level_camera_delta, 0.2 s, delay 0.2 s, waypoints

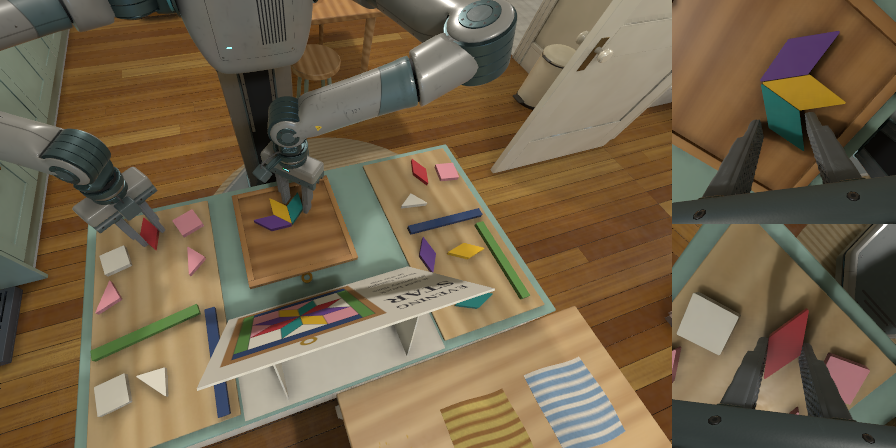R -395 668 352, 0 100 0, 60 0 80, 36. L -64 668 451, 1 100 0, -89 1 46, 50. Base. Camera 701, 5 86 51, 100 -5 0

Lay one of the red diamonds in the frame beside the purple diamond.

R540460500500525500490 L570460480500498500500 B500500500
